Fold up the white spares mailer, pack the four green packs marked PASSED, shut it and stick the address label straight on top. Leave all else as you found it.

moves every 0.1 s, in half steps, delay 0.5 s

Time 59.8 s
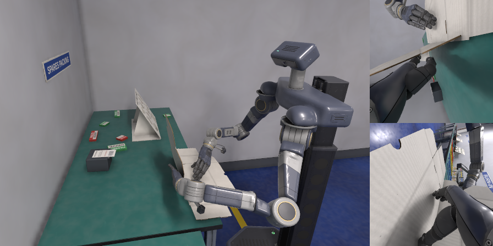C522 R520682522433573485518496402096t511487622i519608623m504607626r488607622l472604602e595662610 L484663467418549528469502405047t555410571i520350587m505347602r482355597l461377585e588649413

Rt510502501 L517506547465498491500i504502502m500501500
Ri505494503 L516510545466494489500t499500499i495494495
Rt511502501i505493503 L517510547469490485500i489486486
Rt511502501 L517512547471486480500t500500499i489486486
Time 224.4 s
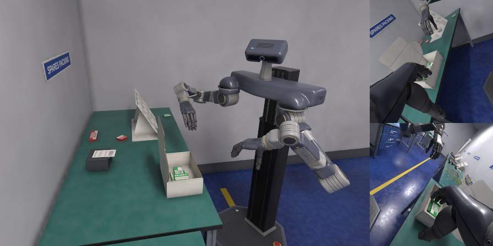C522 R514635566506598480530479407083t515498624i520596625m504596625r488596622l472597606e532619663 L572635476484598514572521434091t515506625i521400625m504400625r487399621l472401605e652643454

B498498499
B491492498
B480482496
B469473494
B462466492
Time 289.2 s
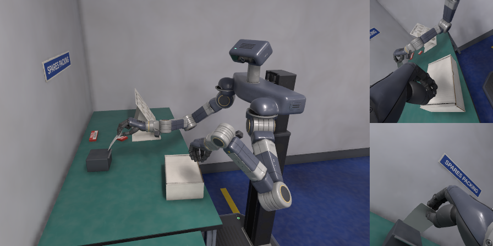C522 R425635537419557486444418490000t515543623i524554625m506553625r490543556l478542551e512650616 L524635477490598519545521413000t514457623i522448626m504449625r487449621l472447609e588647431

R598490430501486497500e490500443
R598490430501486497500e489496437
R598488430501486497500e491494432
R598488430501486497500e495492425
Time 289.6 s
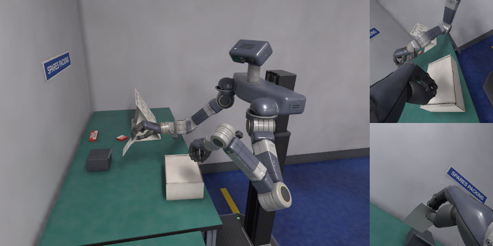C522 R446633521422558478444419484000t515543623i524554625m506553625r490543556l478542551e511653610 L524635476490598519545521413000t514457623i522448626m504449625r487449621l472447609e588647431

R591490435499488498500e498490427
R557494461499492498500
R519496489
hold
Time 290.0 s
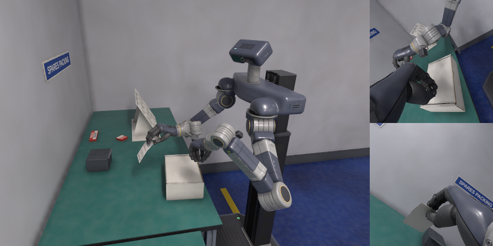C522 R468631504426560471444420477000t515543623i524554625m506553625r490543556l478542551e509653598 L524635476490598519545521413000t514457623i522448626m504449625r487449621l472447609e588647431

hold
hold
R503500501
hold
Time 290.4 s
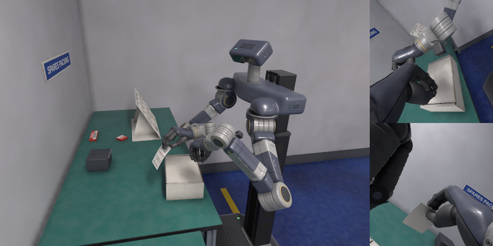C522 R486629491429561465445421472000t515543623i524554625m506553625r490543556l478542551e509651584 L524635476490598519545521413000t514457623i522448626m504449625r487449621l472447609e588647431

R503500501
hold
hold
B499500499
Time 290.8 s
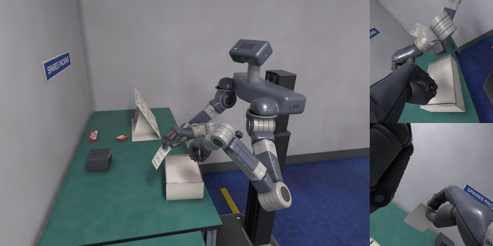C522 R486629491430562464445421472000t515543623i524554625m506553625r490543556l478542551e509651584 L524635477490598519545521413000t514457623i522448626m504449625r487449621l472447609e588646431

B494504493
B484511481
B473519468
B463525458
Rt501509497i498494497m499494497 B456530450
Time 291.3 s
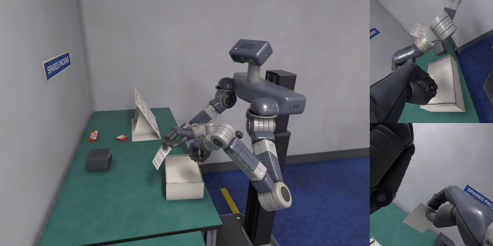C522 R486630491430562464445421472000t515543623i524554625m506553625r490543556l478542551e509651583 L524635476490598519545521413000t514457623i522448626m504449625r487449621l472447609e588646431

B451534444
B450535442
B453534444
B457530449
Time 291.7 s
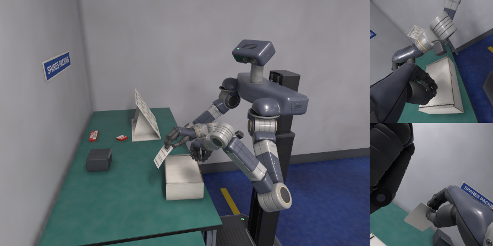C522 R489630494428562468443421475000t515543623i524554625m506553625r490543556l478542551e518651585 L527636478492598519540521411000t514457623i522448626m504449625r487449621l472447609e589647429

B464525457
B473519468
B484511481
hold
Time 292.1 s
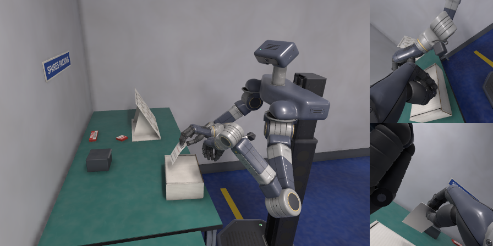C522 R506629501424561480441421485000t515543623i523554624m506553625r490543556l478542551e548651587 L540635479495598520525521405000t514457623i522448626m504449625r487449621l472447609e593647421

hold
hold
hold
hold
